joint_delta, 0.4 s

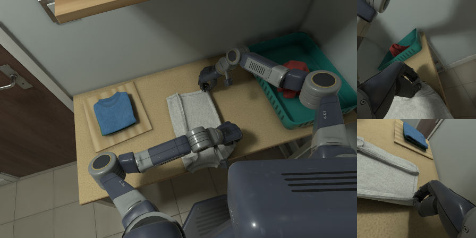R joints 22 82 -98 46 116 -55 -52, 639 -102 842, -2 -4 -100, 41 91 -5, 0, tips 16 48 120, 22 59 125, 4 56 125, -13 53 122, -28 55 109. L joints 25 65 -98 107 54 -44 12, 357 -107 856, 5 -17 -98, -24 96 -18, 0, tips 17 -43 123, 21 -58 126, 4 -58 125, -13 -53 122, -28 -54 109. Torso joints 535. Base. Camera 86 115 1687, 46 -5 -88, -26 -96 -9

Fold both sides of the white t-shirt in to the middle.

R444524496467485468537500t503522488i498480492m500492496r500499500l501499500 L622494455542569602382499t500487495i499512496m500505498r500501499l500500500 B500500500
